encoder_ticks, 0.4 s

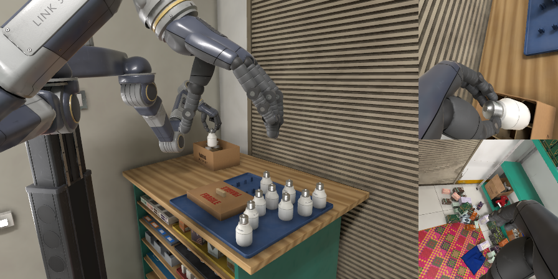R joints 67 94 -48 94 80 -98 23, 482 -343 435, 0 0 -100, 100 0 0, 96, tips 15 -12 123, 21 106 124, 4 106 125, -13 107 122, -28 104 102. L joints 79 43 5 88 37 -114 -70, 247 622 211, 1 17 -99, -100 7 0, 20, tips 14 -30 124, 23 -64 125, 6 -65 125, -10 -43 56, -22 -42 51. Torso joints 670. Base. Camera 539 -701 510, -22 94 -25, 98 21 -4
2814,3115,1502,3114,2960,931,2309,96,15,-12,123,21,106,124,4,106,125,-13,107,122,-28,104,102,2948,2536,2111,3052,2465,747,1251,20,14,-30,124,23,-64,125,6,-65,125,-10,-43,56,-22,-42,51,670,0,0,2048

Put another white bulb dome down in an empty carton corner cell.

2813,3115,1502,3113,2960,931,2309,96,15,-12,123,21,106,124,4,106,125,-13,107,122,-28,104,102,3054,2665,2110,2798,2462,779,1078,5,15,-40,121,23,-60,124,6,-60,123,-10,-42,56,-21,-41,51,670,0,0,2048
